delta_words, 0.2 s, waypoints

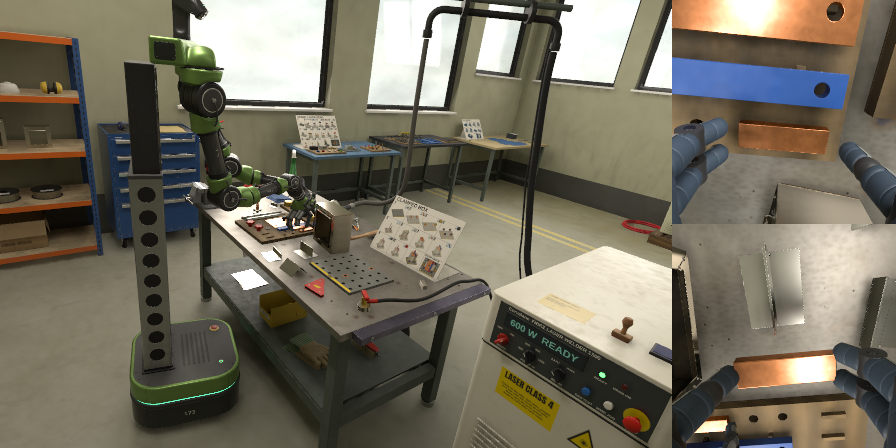R -104 741 1835, 0 100 0, -79 0 -62, 73, tips 0 -44 145, 12 46 146, -12 46 146. L -79 816 2040, -1 100 0, 79 1 61, 88, tips 0 53 146, 12 -52 147, -12 -52 147. Base. Camera 1617, 4 36 93, 100 -10 0

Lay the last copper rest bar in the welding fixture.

R up 1 close 15t500536490i500469495m500469495 L down 17 near 1 tipaway 0 open 1t500501500i500499500m500499500 B500500500
